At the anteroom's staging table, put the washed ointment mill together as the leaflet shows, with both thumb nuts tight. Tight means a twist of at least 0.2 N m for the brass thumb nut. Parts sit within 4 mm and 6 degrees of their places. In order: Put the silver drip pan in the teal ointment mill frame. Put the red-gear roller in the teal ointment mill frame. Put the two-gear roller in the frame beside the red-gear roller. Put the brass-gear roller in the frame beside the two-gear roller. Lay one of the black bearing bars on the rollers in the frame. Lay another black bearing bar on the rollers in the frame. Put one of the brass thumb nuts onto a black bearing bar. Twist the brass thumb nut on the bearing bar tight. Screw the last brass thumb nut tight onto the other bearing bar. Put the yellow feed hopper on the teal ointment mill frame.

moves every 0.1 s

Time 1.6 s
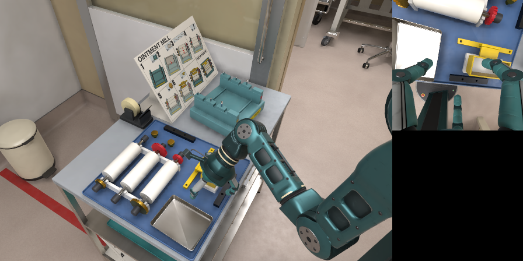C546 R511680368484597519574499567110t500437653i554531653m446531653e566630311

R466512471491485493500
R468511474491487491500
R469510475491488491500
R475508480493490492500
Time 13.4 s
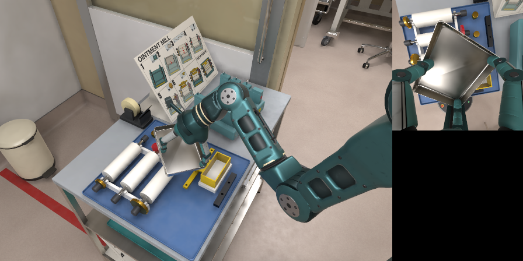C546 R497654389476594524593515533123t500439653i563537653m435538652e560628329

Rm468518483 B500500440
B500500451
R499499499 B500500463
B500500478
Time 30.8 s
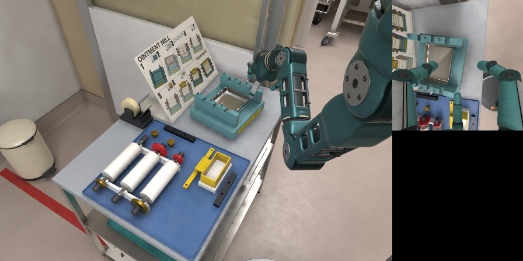C546 R556654455496594534549531419090t500447652i546526653m454527652e570634363

B479499568
R499500499 B479499569
R500500500 B480499567
B483499558
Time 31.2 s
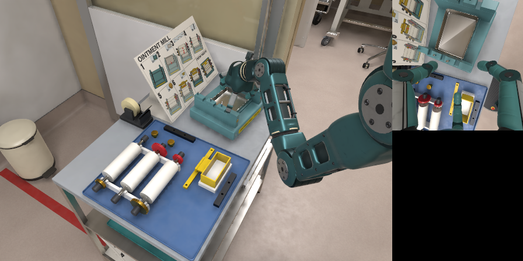C546 R533654440490594533564531430090t500447652i546526653m454527652e565634352

B486499546
B490499531
R500501502 B495500515
R501501502 B499500507
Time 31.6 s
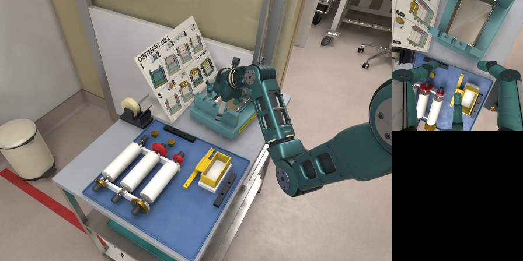C546 R525654433487594532570531436090t500447652i546526653m454527652e563634346

B500500512
B500500525
B500500539
R499499498 B500500550
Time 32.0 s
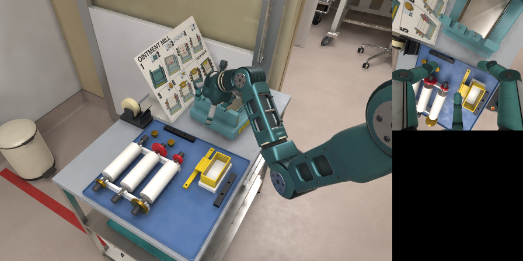C546 R513654427484594530575531442090t500447652i546526653m454527652e560634345

B500500558
B500500565
R499500500 B500500571
B500500575
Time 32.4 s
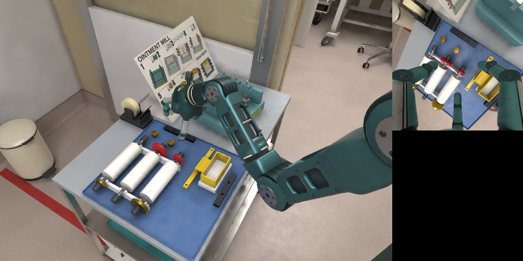C546 R488654408478594526586531459090t500447652i546526653m454527652e551634338

B500500576
B500500575
B500500572
B500500568
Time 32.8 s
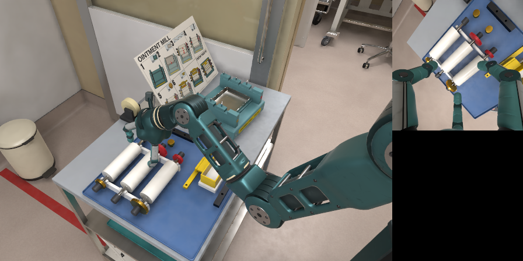C546 R466654382473594521593531479090t500447652i546526653m454527652e543634328

B500500561
B500500552
B499500542
R501500501 B499500532
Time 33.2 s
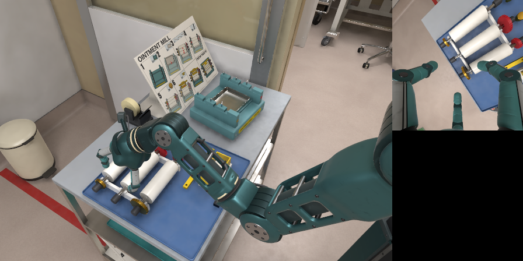C546 R455654363470594517595531494090t500447652i546526653m454527652e539634321

B500500520
R501500501
hold
R500500501
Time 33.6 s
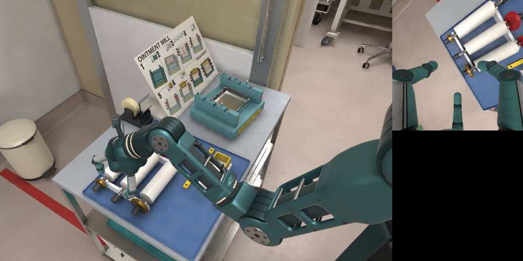C546 R454654360470594516595531496090t500447652i546526653m454527652e539634319

hold
hold
R500500500
hold
hold
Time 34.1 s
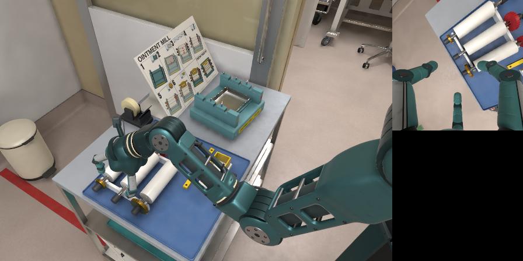C546 R454654361470594516595531496090t500447652i546526653m454527652e539634319

R501507510499504500500t500501500i499500500m501499500
R502515520498509500500
R503520528497512498500
R504523532495513496500
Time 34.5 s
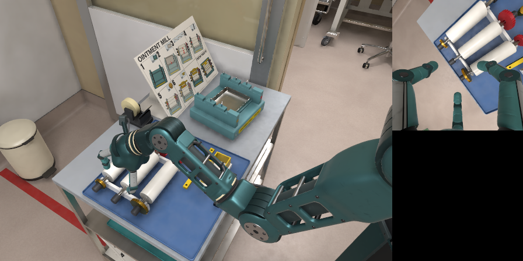C546 R455660368473595516594530484089t500448652i546526653m455526652e538633321

R504523532494513495500
R505522530494513494500
R506520528494512492500
R505518526493511492500
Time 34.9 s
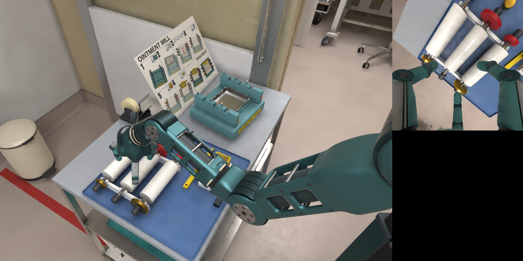C546 R457670382485598511591518463088t500448652i545526653m455526652e533628329

R505516524493510492500
R505514521494509492500
R504510515495506493500
R503506510497504495500
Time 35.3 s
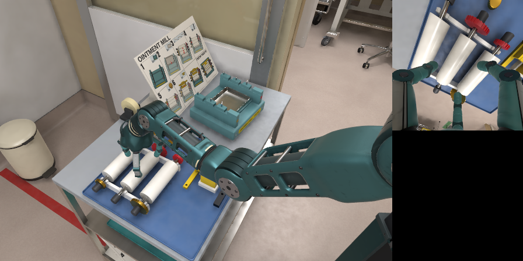C546 R460676390498600501587503451088t500448652i545526653m455526652e526620337

hold
R501501501500501499500
hold
hold
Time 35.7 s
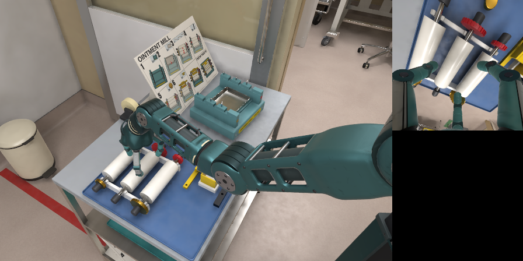C546 R460677392500600500586500449088t500448652i545526653m455526652e525618339

R500509500
R501519500
R502521500
R501519500
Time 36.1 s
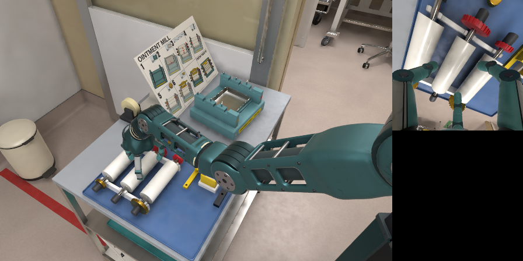C546 R461684392501600500586500449088t500448652i545526653m455526652e525618339

R500519500
R500519500500500501500
R500516500
R500512500
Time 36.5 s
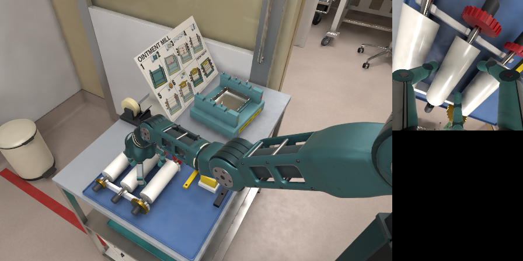C546 R461692392500600500586500449088t500448652i545526653m455526652e524616340

R500507500500500500500
hold
R500500500
Rt500503500i498499499m503499500
Rt500508500i493496499m507496500
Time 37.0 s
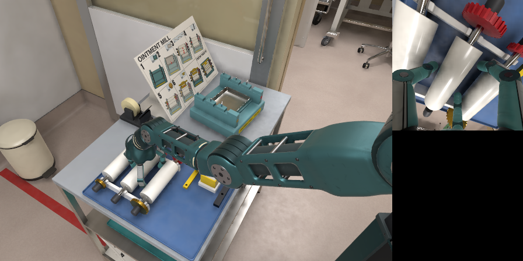C546 R461693392500600500586500449087t500448652i545526653m455526652e523615341

Rt500512500i490494500m511494500
Rt500512500i490494500m510494500
Rt500498500i490494500m510494500
Ri490494500m509495500
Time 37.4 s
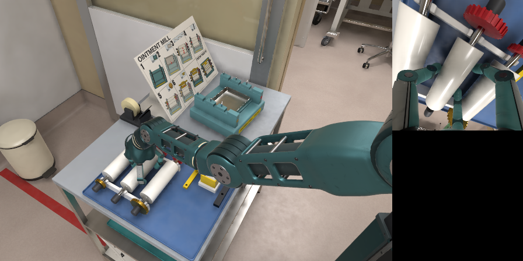C546 R460693392500600500586500449066t500455653i534520652m466519652e523615341

Rt500509498i493496498m507496498
Rt500525494i481489492m519489492
Rt500536489i471483483m530483483
Rt500537487i471483483m530483483
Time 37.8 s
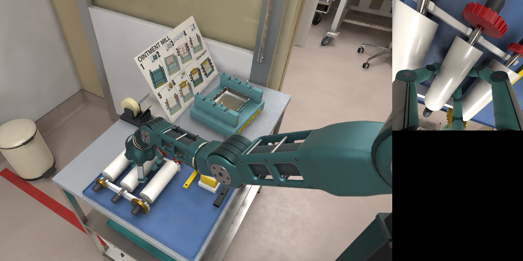C546 R461694392500600500586500449051t500454653i523514649m476514649e523615341

R500497500i476486487m525486486
R499486501t500538487i481488490m519488489
R499474501i483489491m517489490
R499466501i484489491m517488491
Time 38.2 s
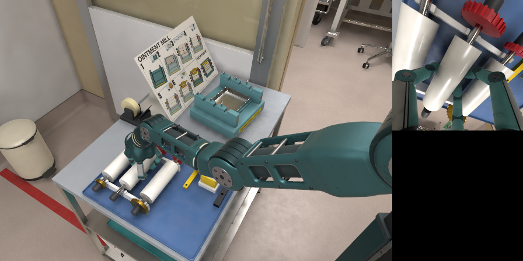C546 R461690392501600500586499449045t500452653i519511648m481511648e524617340

R500462500i484488491m517488491
R500469500i484487490m516487490
R500479500i484487491m516487490
R500489500i485486491m516486490
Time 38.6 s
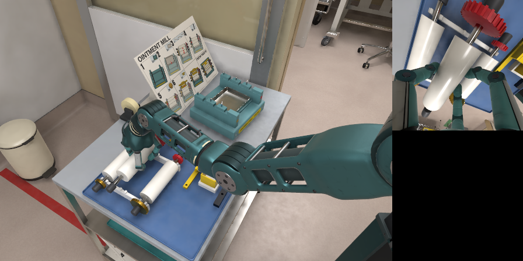C546 R461678392500600500586500449046t500452653i519511648m481511648e525619339

Ri479488487m521488486
R500495500
hold
hold
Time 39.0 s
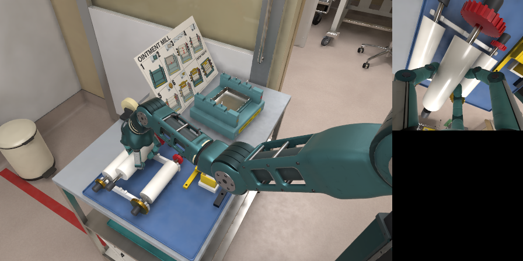C546 R461677392500600500586499449045t500452653i519511648m481511648e525619339

hold
R496490492503496505500i480488488m520488488
R493482483505492509500
R492477475506490511500
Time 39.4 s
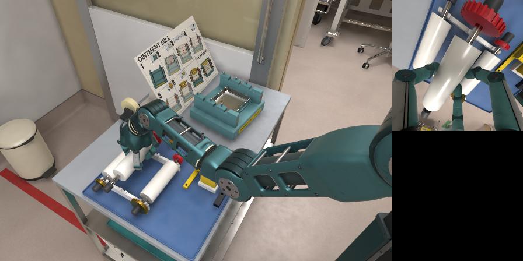C546 R459674389494600503589507454045t500452653i519511648m481511648e528622335

R491474471507488512500
R490471469506486512500
R491470469505486510500
R490468467504485509500
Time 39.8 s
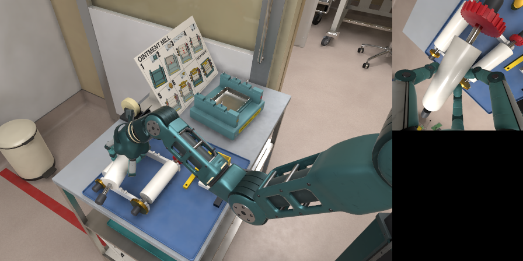C546 R454663375477597509593525474045t500452653i519511648m481511648e534629327

R490466466503484508500
R490464464502483505500
R492464462500483503500
R493466465498483501500
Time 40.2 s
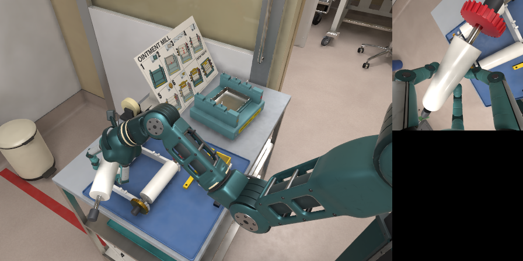C546 R449649359468594505595533498045t500452653i519511648m481511648e534630324

R495470470498485498500
R496476478498489498500
R498483486498493498500
R500490493
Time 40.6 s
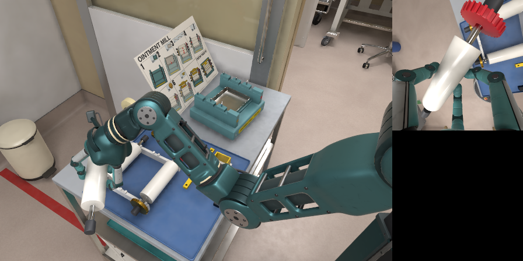C546 R447640349471596497595529514045t500452653i519511648m481511648e528627325

R500494497499499500500
R501495499
hold
Ri480487488m519488489
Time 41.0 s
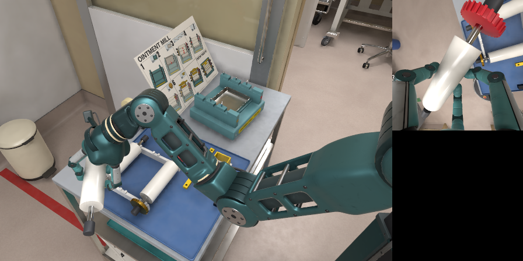C546 R447639348471596496595529515045t500452653i519511648m481511648e527626325

R501497500i481487488m519488489
hold
Ri481487487m519488488 B500500496
Ri481487487m519488488 B500500490
Ri481487488m519487488 B500500482
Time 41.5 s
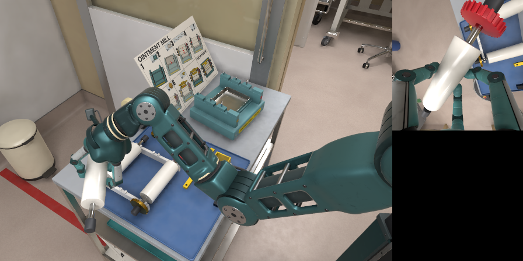C546 R448639351471596497595529513045t500452653i519511648m481511648e528626326

Ri481487488m519487488 B500500475
R502497501i481487488m519487488 B500500468
Ri481487488m519487488 B500500462
Ri481487488m519487488 B500500455
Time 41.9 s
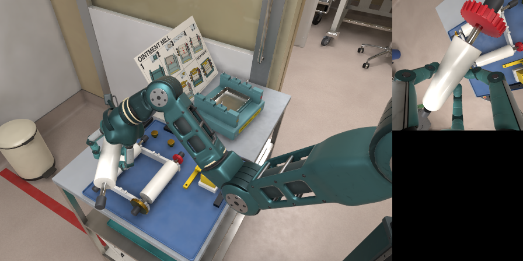C546 R454640366471596500596529503045t500452653i519511648m481511648e531626332

R502497500i481487488m519487488 B500500450
Ri481487488m519487488 B500500445
Ri481487488m519487488 B500500439
R502496500i481487488m519487488 B500500434
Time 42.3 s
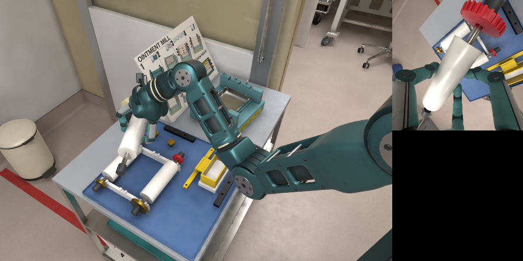C546 R468640388472596505595529486045t500452653i519511648m481511648e537626341

Ri481487488m519487489 B500500430
Ri481487488m519487489 B500500427
Ri481487488m519487489 B500500423
Ri481487488m519487488 B500500421
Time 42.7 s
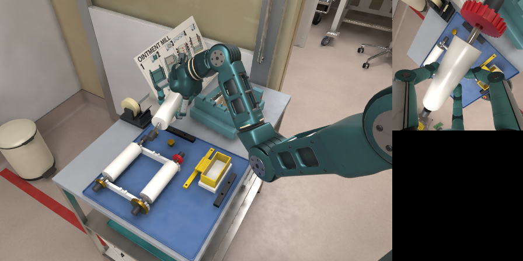C546 R492640414473596511589529465045t500452653i519511648m481511648e547626352

Ri481487488m519487488 B500500420
Ri481487488m519487488 B500500417
Ri481487488m519487488 B500500417
R501497499501500501500i481487488m519487488 B500500417
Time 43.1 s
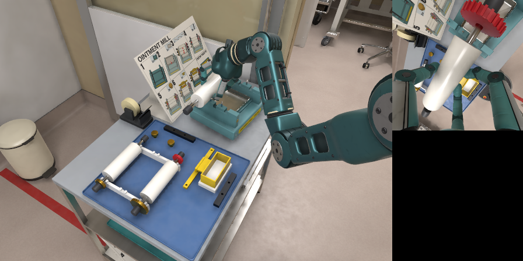C546 R524640434477596517578529444045t500452653i519511648m481511648e562626360

Ri481487488m519487488 B500500418
Ri481487488m519487488 B500500419
Ri481487488m519487488 B500500421
Ri481487488m519487488 B500500423
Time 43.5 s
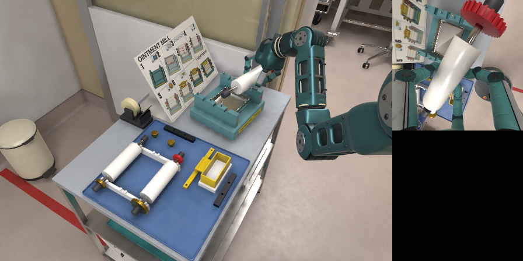C546 R559640446482596523561529427045t500452653i519511648m481511648e578627365

Ri481487488m518487488 B500500426
Ri481487488m518487488 B500500430
Ri481486488m518486488 B500500435
Ri481486488m518486488 B500500440
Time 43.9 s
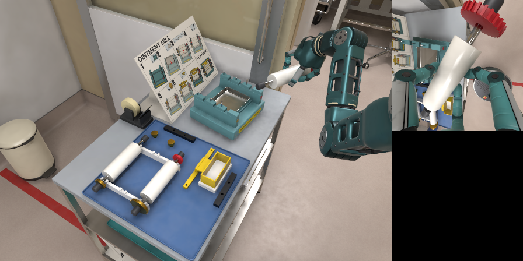C546 R590640449487596526545529415045t500452653i519511648m481511648e592627366

Ri481486488m518486488 B500500445
Ri481486488m518486488 B500500450
R499496499i481486488m518486488 B500500456
Ri482486488m518486488 B500500463
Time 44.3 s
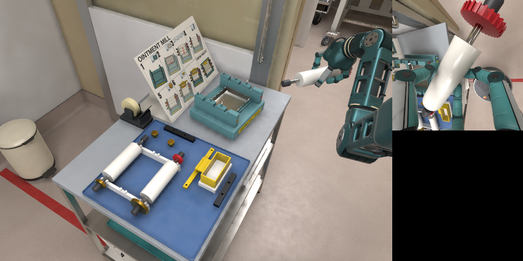C546 R612640448491596528532529410045t500452653i519511648m481511648e602627364

Ri482486488m518486488 B500500469
Ri482486488m518486488 B500500476
R499497498i482486488m518486488 B500500483
R498497499i482486488m518486488 B500500490
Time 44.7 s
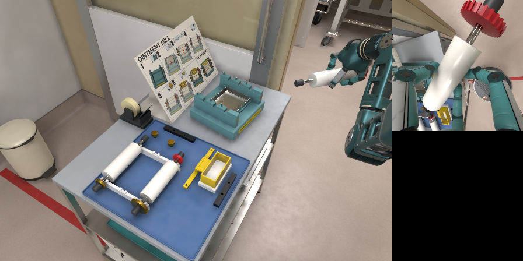C546 R622640446493596528525529408045t500452653i519511648m481511648e607627363

Ri482486488m518486488 B501500499
Ri482486488m518486488 B506500512
R499496499i482486488m518486488 B515500529
R498497501i482486488m518486488 B524501546
